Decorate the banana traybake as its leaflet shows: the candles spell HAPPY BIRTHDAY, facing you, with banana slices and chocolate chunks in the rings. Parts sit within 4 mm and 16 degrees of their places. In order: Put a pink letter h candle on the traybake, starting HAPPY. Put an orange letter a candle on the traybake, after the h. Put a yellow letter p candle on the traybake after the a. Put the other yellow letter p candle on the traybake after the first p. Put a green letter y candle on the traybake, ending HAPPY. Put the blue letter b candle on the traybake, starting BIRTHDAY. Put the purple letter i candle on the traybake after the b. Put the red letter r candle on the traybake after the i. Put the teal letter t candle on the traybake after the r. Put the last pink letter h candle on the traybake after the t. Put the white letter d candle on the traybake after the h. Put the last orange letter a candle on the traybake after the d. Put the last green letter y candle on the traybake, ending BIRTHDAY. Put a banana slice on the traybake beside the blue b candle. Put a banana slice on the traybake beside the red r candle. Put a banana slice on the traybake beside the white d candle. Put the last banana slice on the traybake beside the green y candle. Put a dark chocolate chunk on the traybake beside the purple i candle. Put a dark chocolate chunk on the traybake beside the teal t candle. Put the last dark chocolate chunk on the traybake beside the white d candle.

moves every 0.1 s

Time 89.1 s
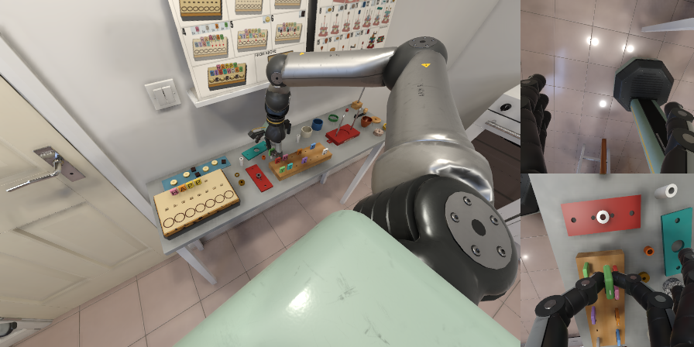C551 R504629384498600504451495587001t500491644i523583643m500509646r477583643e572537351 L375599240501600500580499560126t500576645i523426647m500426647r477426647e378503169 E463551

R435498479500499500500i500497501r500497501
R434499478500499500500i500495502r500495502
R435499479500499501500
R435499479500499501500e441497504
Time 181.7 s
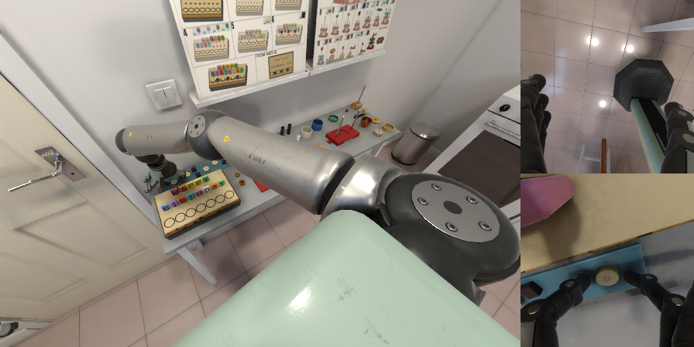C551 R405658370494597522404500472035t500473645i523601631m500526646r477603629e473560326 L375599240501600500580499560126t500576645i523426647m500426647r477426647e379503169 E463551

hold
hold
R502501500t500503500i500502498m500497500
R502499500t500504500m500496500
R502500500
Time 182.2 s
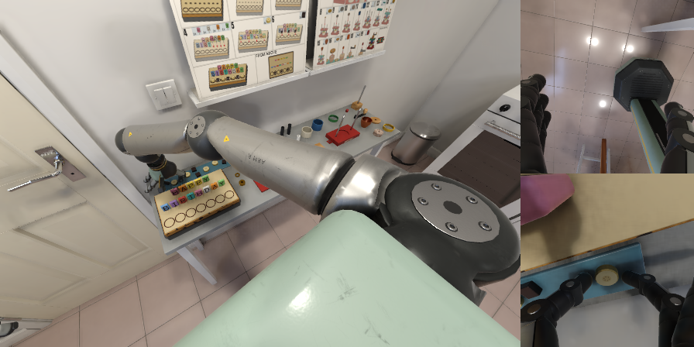C551 R405658370494597522404500472031t500474645i523600632m500523646r477603629e473560326 L375599240501600500580499560126t500576645i523426647m500426647r477426647e379503169 E463551

R502501500t500504500m500496500
Rt500504500m500496500
hold
Rt500500501m500499500
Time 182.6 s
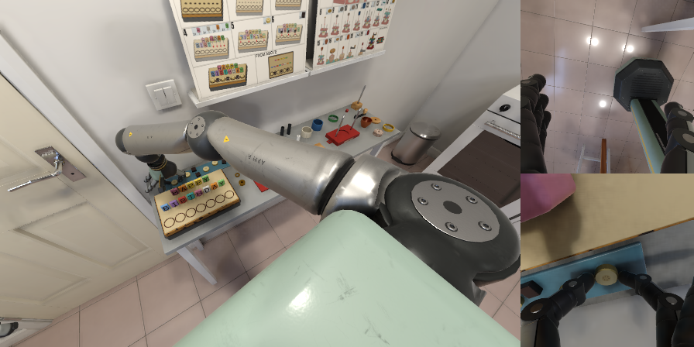C551 R405658371494597522404500472025t500477645i523600632m500520646r477603629e473560326 L375599240501600500580499560126t500576645i523426647m500426647r477426647e379503169 E463551

Rt500502500i500501499m500497499r500497502
Ri500499500r500496503
Ri500499501m500497499r500495504
R502499499r500496504
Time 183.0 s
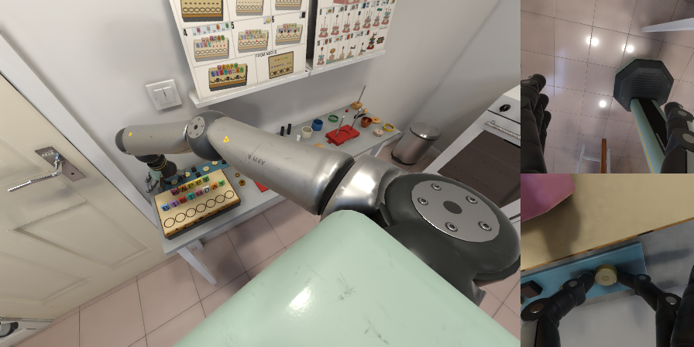C551 R405658371494597522404500472024t500477645i523597634m500519646r477598633e473560326 L375599240501600500580499560126t500576645i523426647m500426647r477426647e379503169 E463551

R502490499i500501499r500496503
R503478498r500496503
R505463491r500499501
R507453482i500498501r500499501
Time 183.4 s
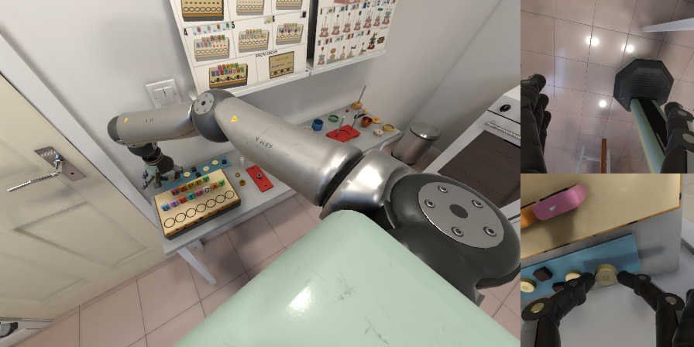C551 R406647368493597522404500472024t500477645i523597634m500519646r477596635e477552330 L375599239501600500580499560126t500576645i523426647m500426647r477426647e379503169 E463551

R510457469i500497502
R513466457i500497502r500501499e515469511
R515477450i500498502r500501499e511478507
R515486446r500500499e506483502
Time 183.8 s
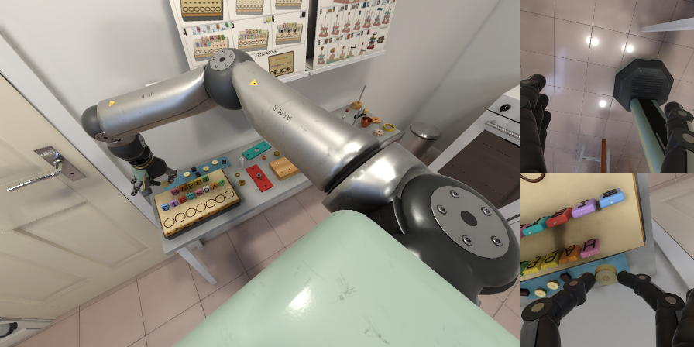C551 R411633349493597522404500472024t500477645i523595636m500519646r477595635e484537337 L375599240501600500580499560126t500576645i523426647m500426647r477426647e379503169 E463551

R515494445r500498501e500483496
R516500445499501499500i500501499e496489494
R515511448i500502498e493501494
R513522455i500502499
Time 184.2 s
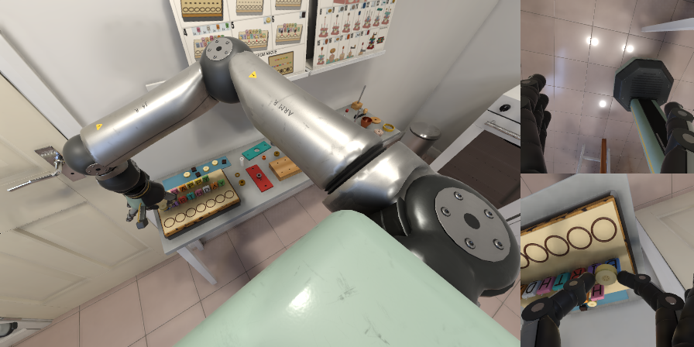C551 R417635326494597522404500473023t500477645i523595635m500519646r477593636e483533336 L375599240501600500580499560126t500576645i523426647m500426647r477426647e379503169 E463551

R509528472t500502500i500499501
R504526489
R503516498t500502499i500499500m500497500
R502505500i500502499
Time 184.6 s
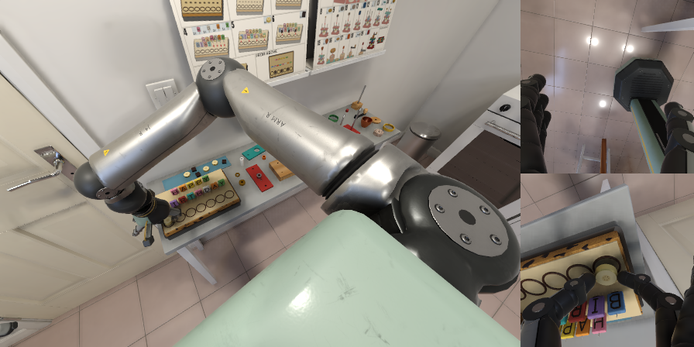C551 R418644321494597522404500473023t500478645i523594636m500519646r477593636e481540334 L375599240501600500580499560126t500576645i523426647m500426647r477426647e379503169 E463551

Rt500502499i500501499
Ri500499501
Ri500498501
Rm500497499
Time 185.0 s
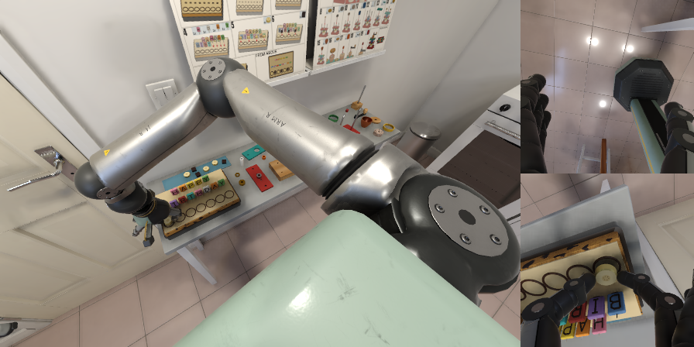C551 R418644321494597522404500473023t500478645i523593637m500518646r477593636e481540334 L375599240501600500580499560126t500576645i523426647m500426647r477426647e379503169 E463551

R500498500
hold
hold
hold
R501502500
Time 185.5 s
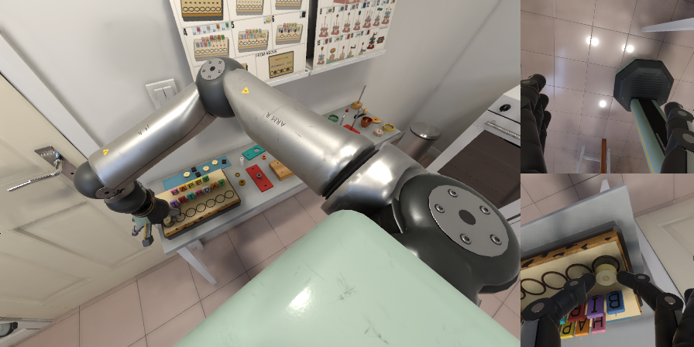C551 R418644321494597522404500473022t500478645i523593636m500518646r477593636e481540334 L375599240501600500580499560126t500576645i523426647m500426647r477426647e379503169 E463551

R501504500
R501504499
R501503499
R502502500t500501500m500499500
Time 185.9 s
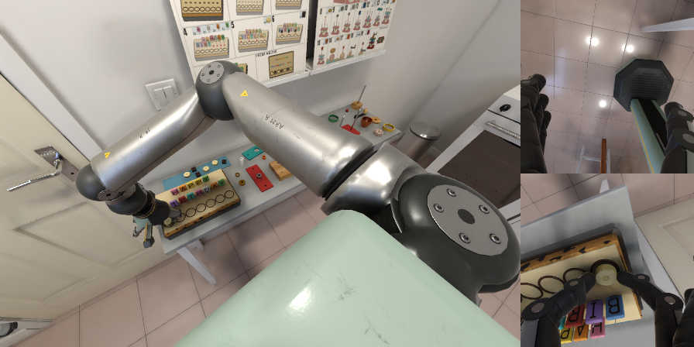C551 R418646321494597522404500473022t500478645i523593636m500518646r477593636e480541334 L375599240501600500580499560126t500576645i523426647m500426647r477426647e379503169 E463551

R502502500t500499500m500501500
hold
Rt500498500m500501500
Rm500501500
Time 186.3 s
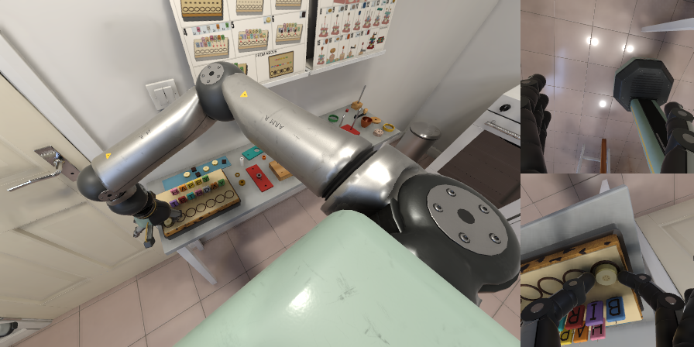C551 R418647321494597522404500473025t500477645i523593636m500519647r477593636e480541334 L375599240501600500580499560126t500576645i523426647m500426647r477426647e379503169 E463551

Rt500496500m500503500
Rt500495500m500504500
Rt500495500m500503500
Rt500496500
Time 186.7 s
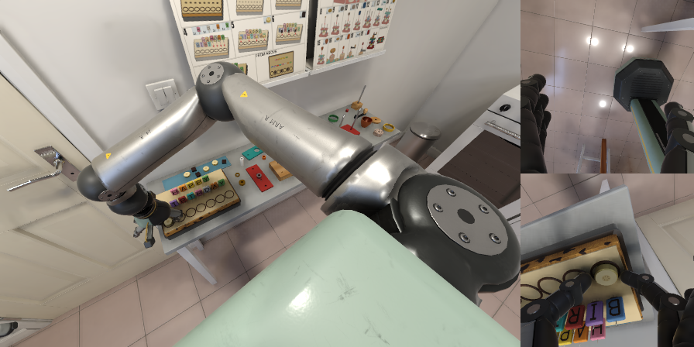C551 R418647321494597522404500473033t500472644i523593636m500523647r477593636e480541334 L375599240501600500580499560126t500576645i523426647m500426647r477426647e379503169 E463551

R502500500
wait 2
R502499500t500498500m500501500
R502497500
R501487500
R501477503500500501500t500501501i500504497m500502500r500504497
